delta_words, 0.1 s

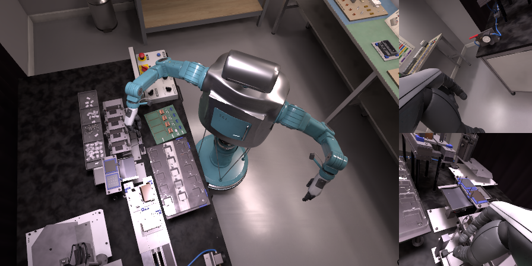R -252 1265 644, 27 96 -12, -59 6 -80, 2, tips 15 34 125, 16 59 125, 6 43 74. L 580 1210 305, 0 100 0, 44 0 90, 39, tips 15 -10 124, 15 -84 125, 6 -44 74. Base. Camera 1634, 5 89 44, 100 -6 0

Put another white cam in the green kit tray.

R left 39 up 17 near 17 cw 10 tipleft 1 close 1t500500500i499500500m500500500 L right 0 tipaway 0 open 1t499501500i500501500m500500500 B500500500
